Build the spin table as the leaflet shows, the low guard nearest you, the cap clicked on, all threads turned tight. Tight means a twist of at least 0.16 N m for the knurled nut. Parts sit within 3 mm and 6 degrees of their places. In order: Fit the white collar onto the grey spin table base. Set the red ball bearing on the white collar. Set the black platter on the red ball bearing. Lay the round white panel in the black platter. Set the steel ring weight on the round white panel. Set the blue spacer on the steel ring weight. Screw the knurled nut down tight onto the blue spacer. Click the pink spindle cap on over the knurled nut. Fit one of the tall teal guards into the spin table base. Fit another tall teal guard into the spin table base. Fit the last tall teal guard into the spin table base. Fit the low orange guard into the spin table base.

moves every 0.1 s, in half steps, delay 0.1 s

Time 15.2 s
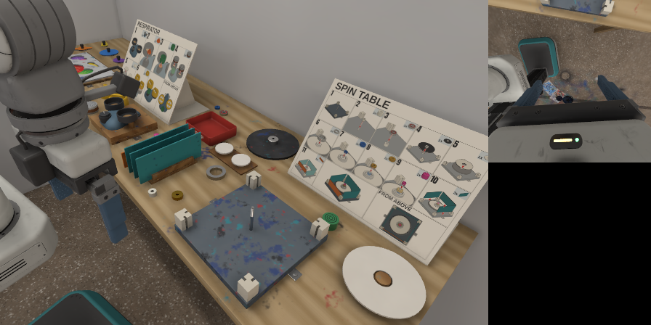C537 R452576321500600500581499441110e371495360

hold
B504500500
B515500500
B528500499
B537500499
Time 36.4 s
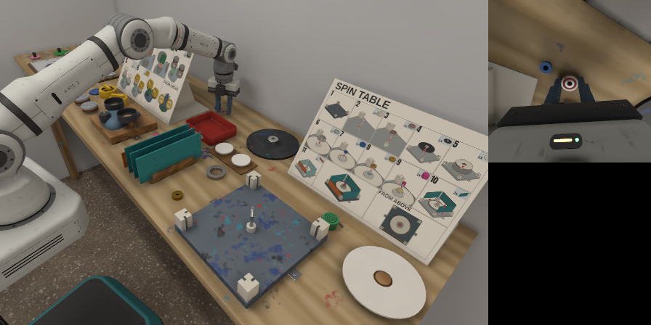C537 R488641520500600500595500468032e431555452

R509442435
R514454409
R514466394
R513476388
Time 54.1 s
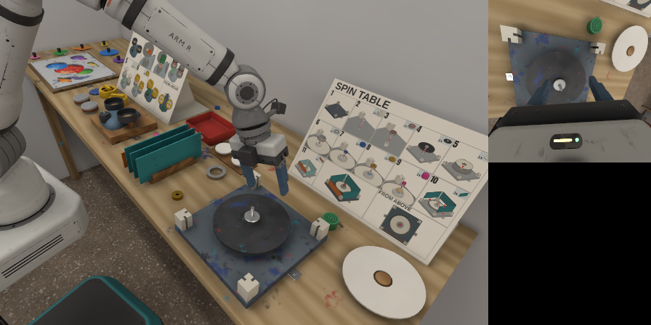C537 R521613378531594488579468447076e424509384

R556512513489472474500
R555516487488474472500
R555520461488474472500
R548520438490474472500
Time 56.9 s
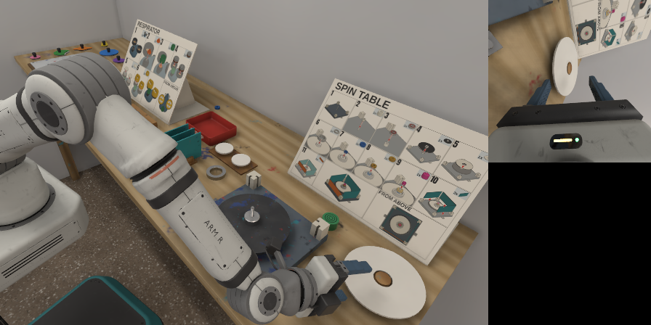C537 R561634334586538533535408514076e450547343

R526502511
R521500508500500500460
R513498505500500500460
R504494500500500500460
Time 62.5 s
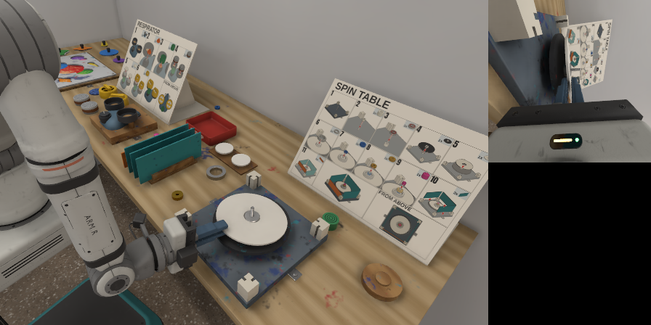C537 R495628362582514555512401508016e433529339

hold
hold
R482498488
R465494478500500500540
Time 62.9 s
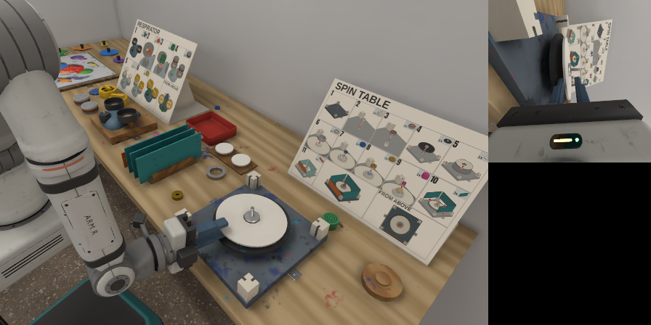C537 R495628362582514555512401508020e433529339

R460480473499504503540
R470468480496506506540
R479462496489512515540
R483464511483516522537
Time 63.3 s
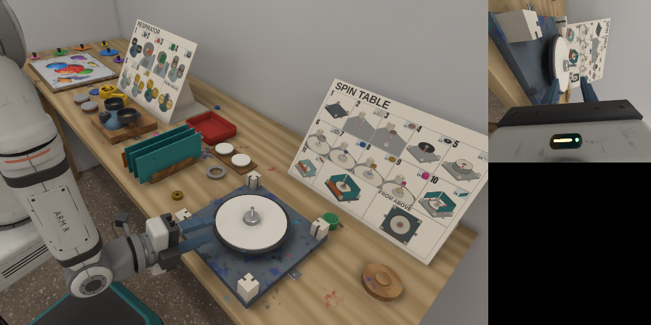C537 R488624357583518552515402510045e426524337

R489470535481516527500
R497482554480514530500
R503490564481514532500
R506496571483514531500
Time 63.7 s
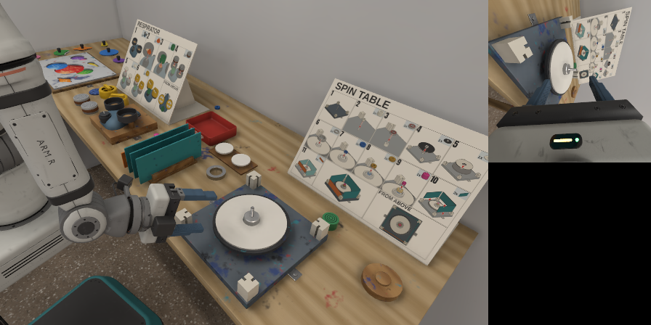C537 R487618367582543537539410520078e411506360

R506502576485514532500
R509508577488514533500
R510510576491516534500
R510512576491516534500
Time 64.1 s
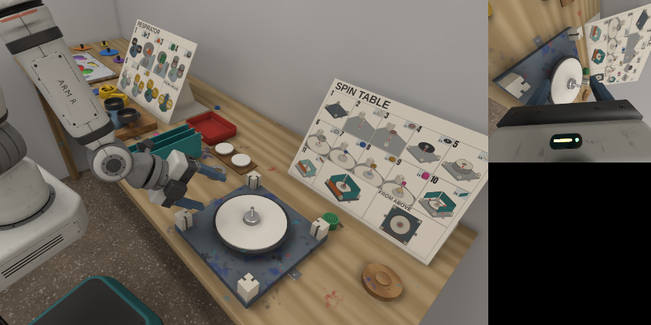C537 R489620382573564524560423522078e404500376

R510514574493518534500
R508516570496520532500
R507518567498522531500
R505518563498522531500
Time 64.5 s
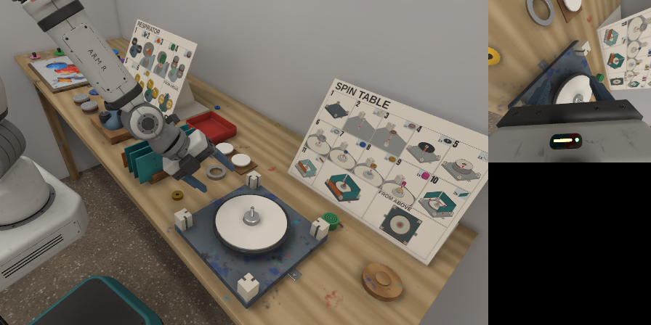C537 R491623397559580513579440514078e403500385

R504518561500522530500
R501518558500522530500
R498520557500524530500
R497518555502524530500
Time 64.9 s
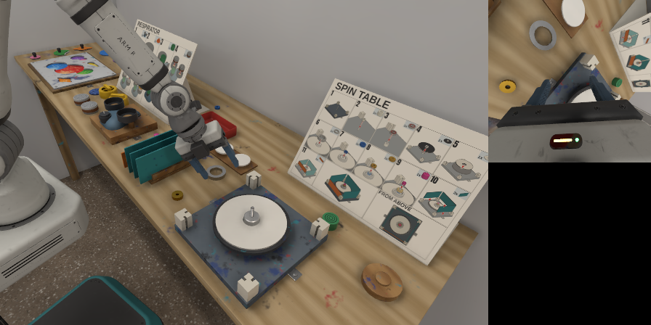C537 R491626408543590505590456502078e407501390

R494516552502524530500
R491516550502522530500
R490518548502522530500
R487518547502522530500
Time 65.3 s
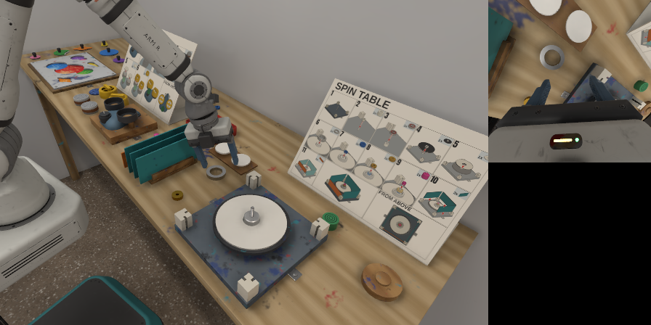C537 R490629419524597500596476485078e414505396

R486518543502522530500
R483518537503520527500
R488518527502514521500
R492514517501508513500
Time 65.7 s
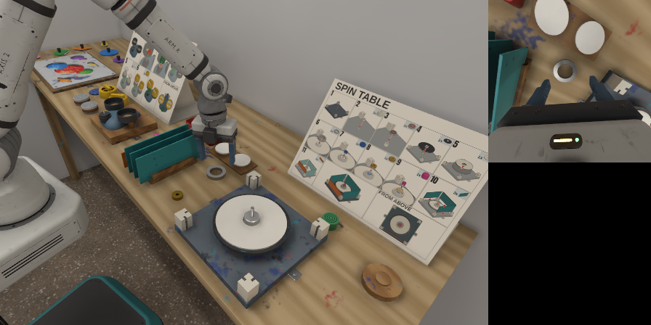C537 R487633427504600500595496470078e421510402

R496508506501504506500
hold
R500502500
hold
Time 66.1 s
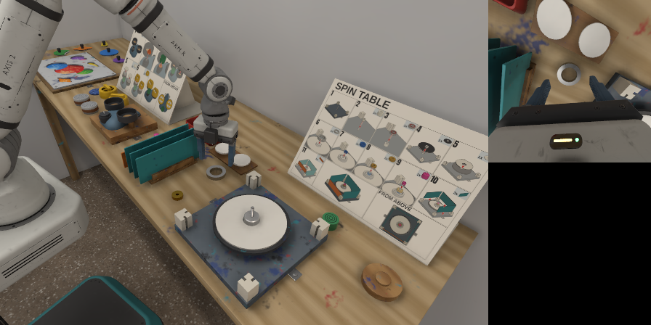C537 R486635429500600500595500468078e424512403

R500500500
hold
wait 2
R499514498500500500492
R497530499
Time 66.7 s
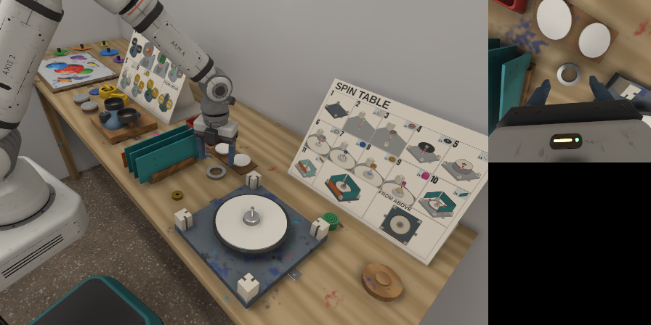C537 R486635429500600500595500468078e425513403

R497542499
R498542501
R499536498
R500526500
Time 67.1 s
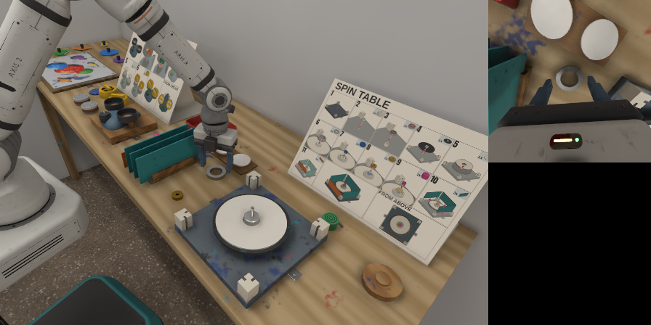C537 R486642429500600500595500468070e428515405

R500514500
hold
hold
R500498500500500500460
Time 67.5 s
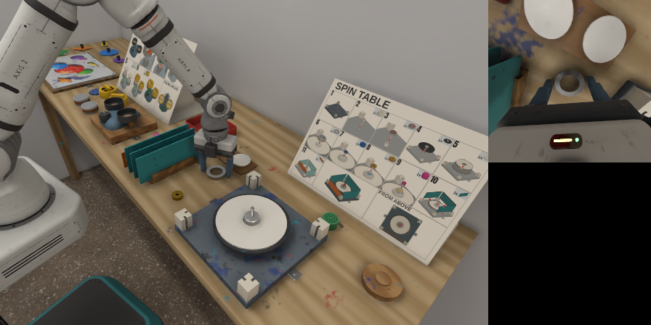C537 R486646429500600500595500468070e430517406

R500498500500500500460
R500500500500500500460
R500500500500500500460
R500500500500500500490
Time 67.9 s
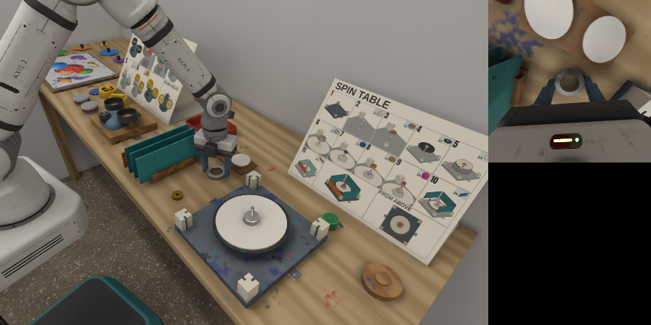C537 R486646429500600500595500468057e430517406

R500500500500500500490
R500500500500500500490
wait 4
R501480497
R504460490500502500500
R516444465500508500500
R526442443500514500500
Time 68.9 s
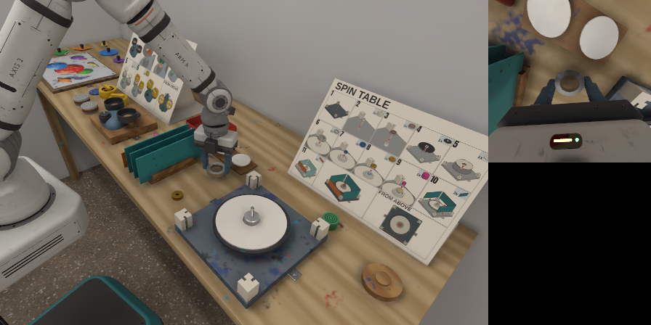C537 R487639426500600500594500466057e427514403

R535446424500522500500
R538452416498528501500
R541456411498530501500
R542456410500530500500
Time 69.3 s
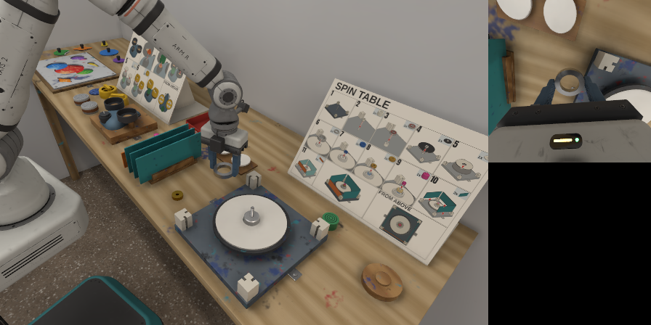C537 R494630411500600500588500452057e425511396

R542458409500530500500
R542462409500530500500
R543470408497530499500
R543476406497528499500
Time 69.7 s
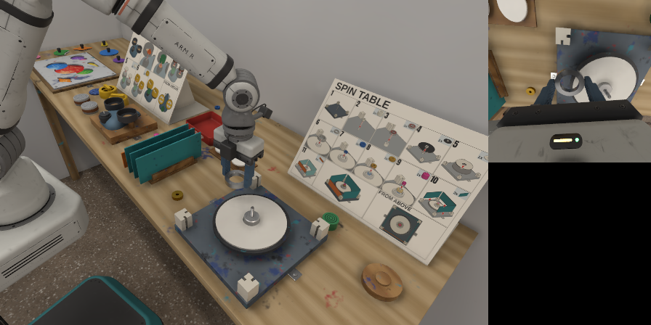C537 R502622393500600501575501434057e426511387

R536484411500520500500
R531490424500512500500
R522498445
R514502466
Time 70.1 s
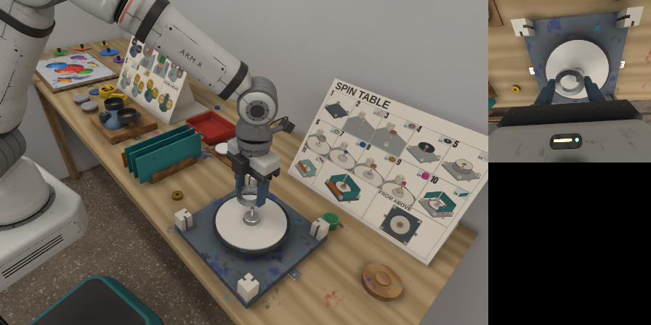C537 R510619374500600500566500425057e430514379

R506502484
R502500495
R500500500500502500500
hold
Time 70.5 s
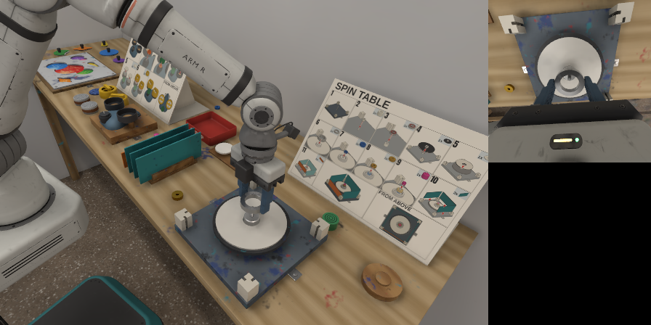C537 R510619372500600500566500425057e431514378

hold
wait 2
R498520501
R498542501
R498550501
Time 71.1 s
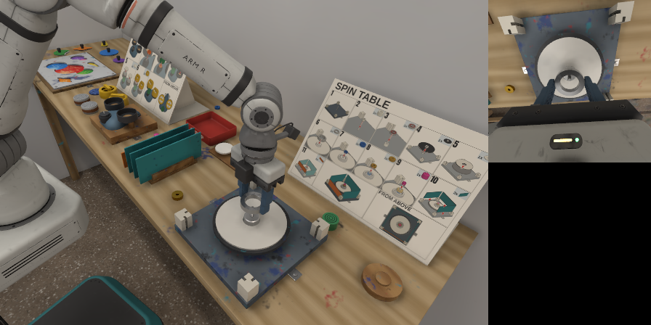C537 R510621372500600500566500425057e431515378

R500540500
R500530500
R500526500
R500516500
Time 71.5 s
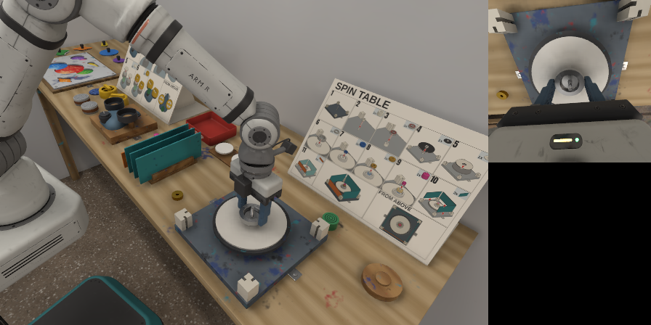C537 R510630372499600500566500425057e435518377

hold
hold
R500500500500500500514
hold
hold
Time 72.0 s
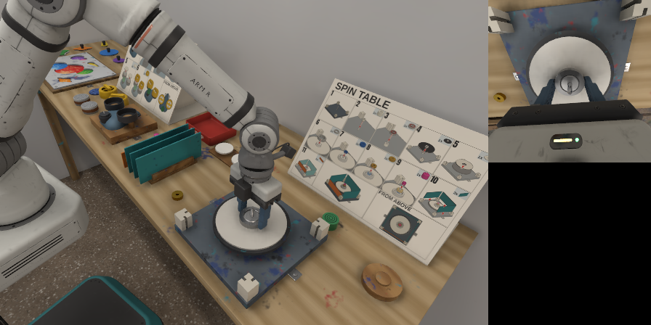C537 R510632372500600500566500425057e436518377

hold
hold
hold
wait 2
R500474500
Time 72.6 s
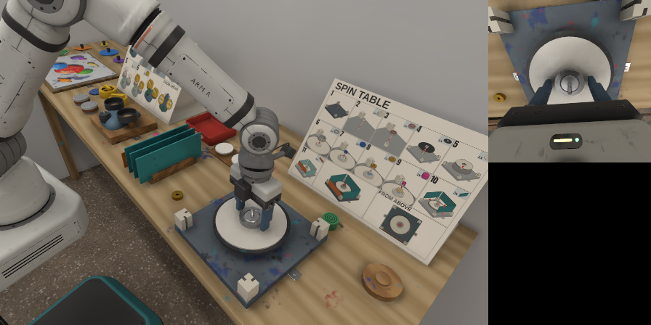C537 R510632372500600500566500425071e436518377

R501446502500500500471
R498422510
R496418521500498500500
R492438547500496500500
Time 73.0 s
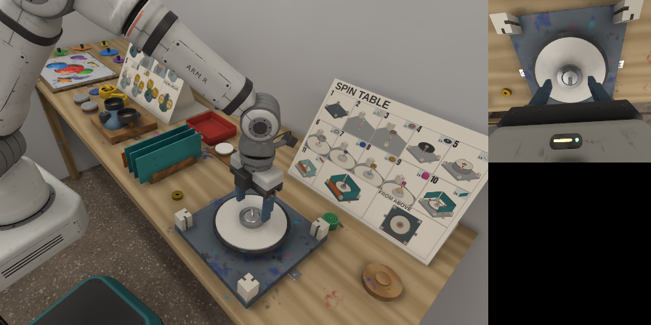C537 R510620374500600500566500425065e430513379

R486464573502494499500
R482490597503488497500
R483504607505484496500
R483516609507480495500
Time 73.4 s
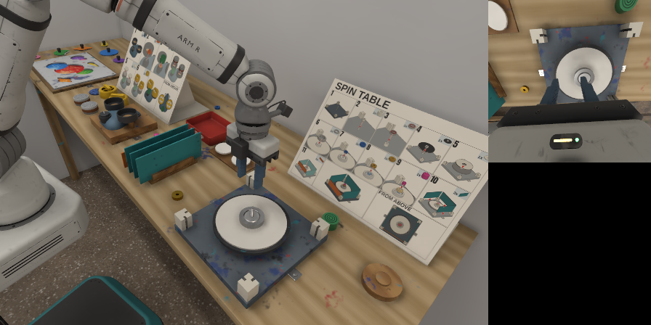C537 R507614390502600501571500429042e425510386

R485522608507480495500
R486522610507480495500
R486522610507480495500
R490522611509478496500
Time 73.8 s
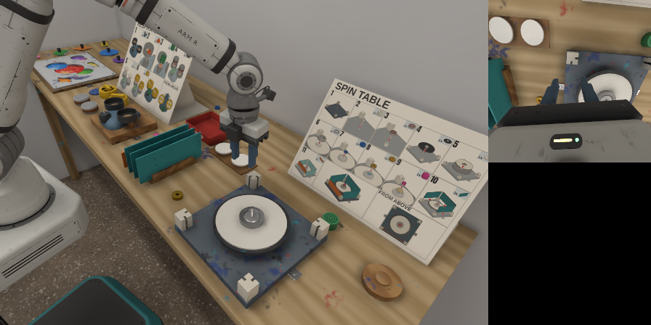C537 R505618409504600505579500438042e425511392

R490522611509478496500
R493518612507480497500
R493516612507480497500
R495514611509480496500
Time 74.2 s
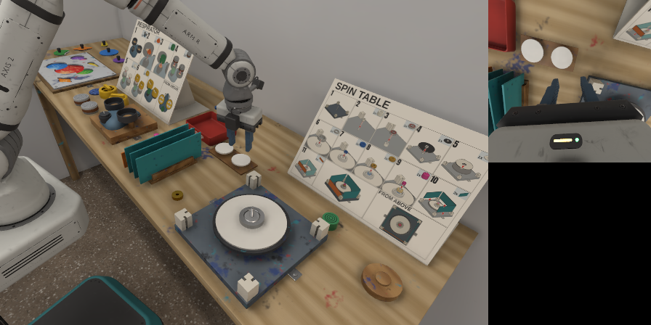C537 R503622435506599511588500452042e427514403

R493514612509480496500
R491512612509480496500
R489512613507478497500
R487510612507478497500
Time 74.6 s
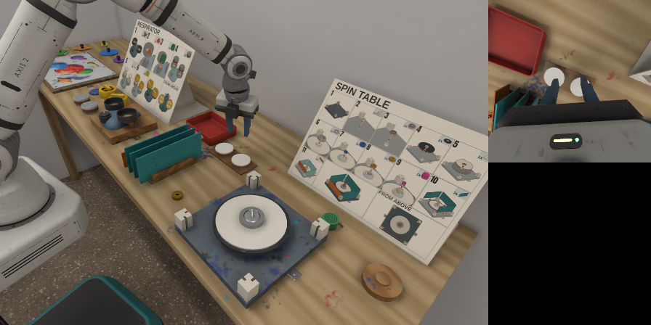C537 R502625458506598518594500466042e429519413

R482510612510480498500
R480510611510480498500
R476510608508480499500
R473510609508480499500
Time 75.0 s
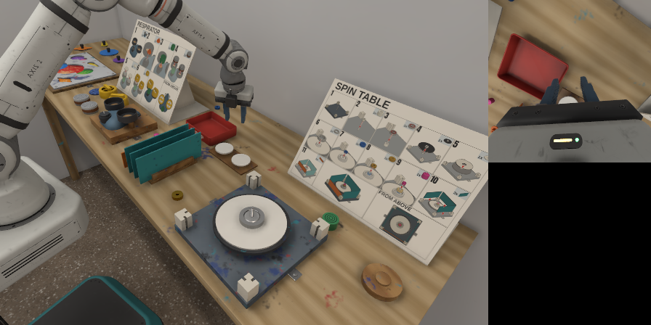C537 R498628482505597524598500480042e430525424

R470510608508482499500
R466512605506486499500
R464512604504492500500
R462512605504496500500
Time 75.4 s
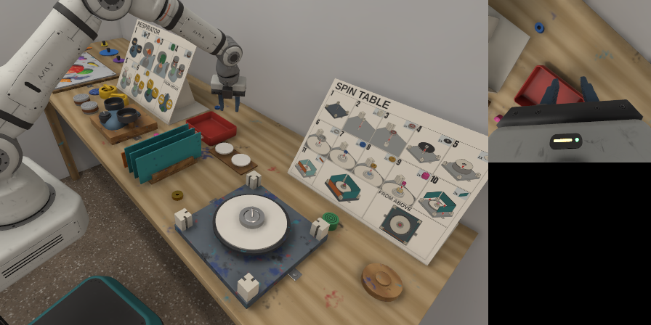C537 R493630501502596528600500491042e429530432

R463514603
R463516598
R464516589
R472514568
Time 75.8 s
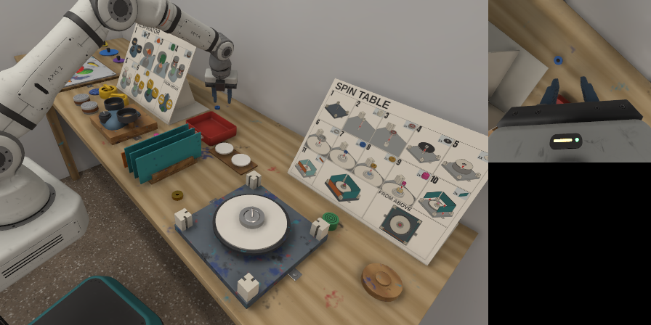C537 R484633525502596529600501493042e427541445

R482512545
R492508521
hold
hold
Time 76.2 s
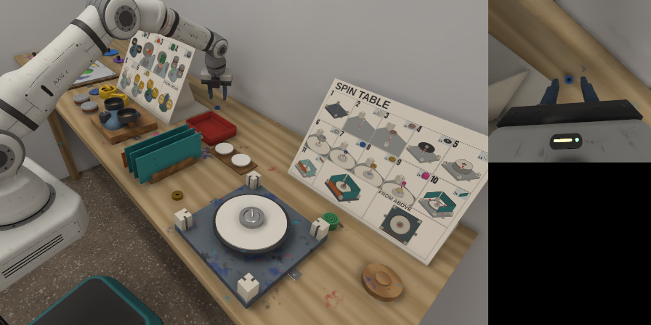C537 R481635533502596529600501493042e426544449

hold
hold
hold
R499520498499500498492
R497542497
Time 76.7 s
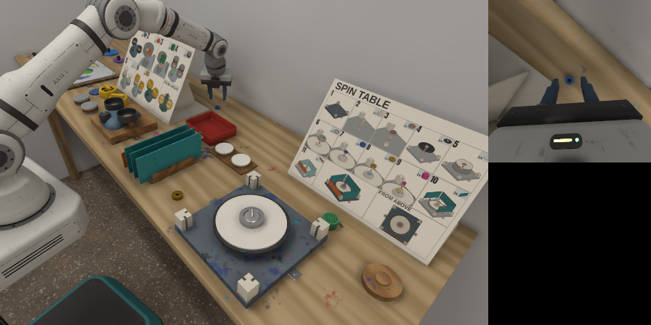C537 R481635533502596530600501493042e426544449

R495550498
R497538499
R500520500
hold
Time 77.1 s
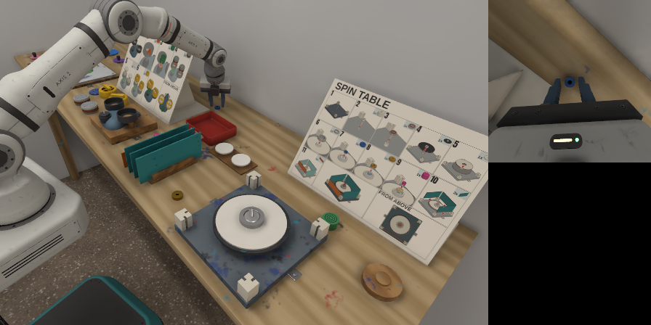C537 R480644533502596529600500493034e427548451

hold
R499498498500500500466
hold
R500500500
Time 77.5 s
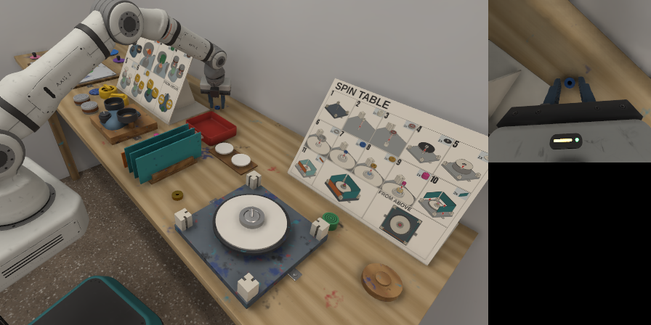C537 R480644533502596529600500493031e427548451

hold
hold
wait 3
R500480496
R503458488
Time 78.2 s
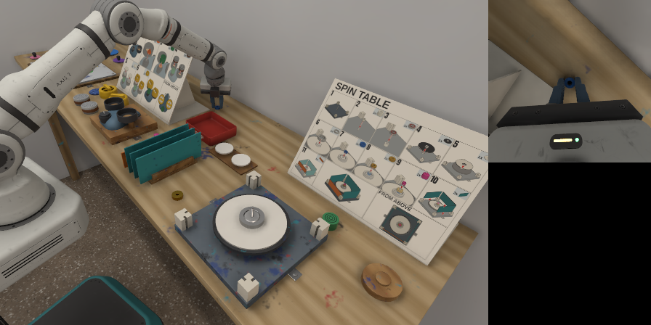C537 R481645533502596529600500493021e427548451

R509446459500502500500
R514450431501504502500
R519460407501510502500
R521468396500514500500
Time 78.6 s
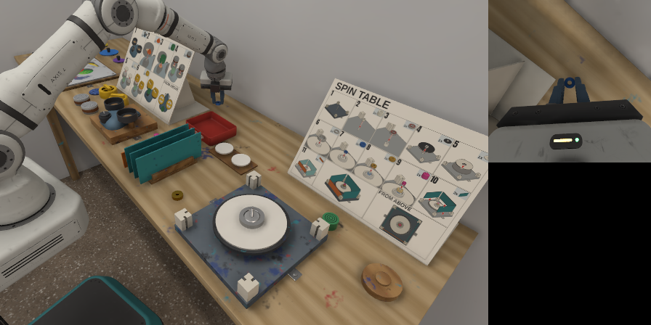C537 R483635523503595530600500491021e426536442

R521476391498518501500
R523480390498520501500
R523484390498522501500
R522486388499522498500
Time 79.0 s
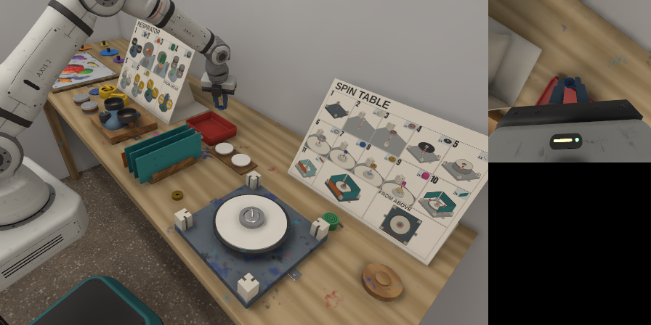C537 R486630503506595529598501479021e425527432

R522486388499522498500
R524488388498522501500
R524490388498520501500
R522492388498520501500
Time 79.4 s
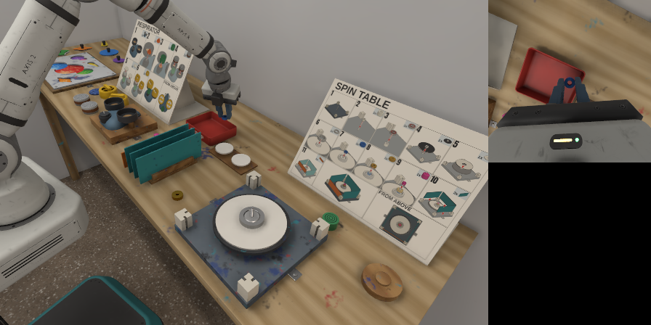C537 R492627477511596528593500463021e423517417

R522492388500522500500
R522492388500522500500
R521492387498522501500
R521492387498522501500
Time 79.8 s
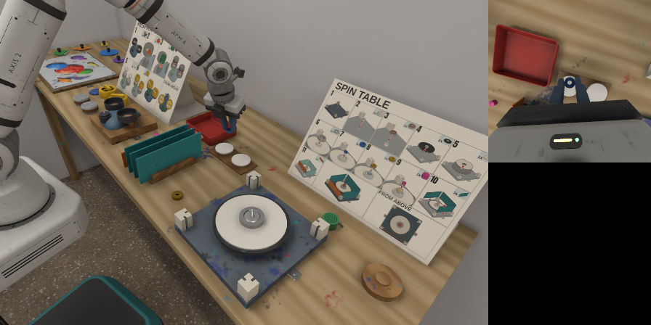C537 R496626454515595526586500449021e422512406

R522492388498522501500
R522492388500522500500
R521490387499520498500
R521488387497520499500
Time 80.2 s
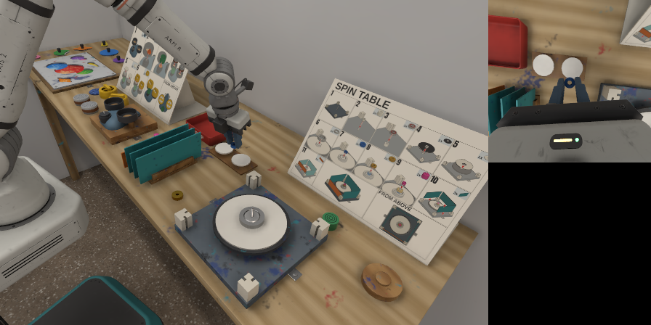C537 R500624431518595523577501436021e421509396

R522488388498520501500
R522488388498520501500
R522488388500514500500
R520488389500508500500
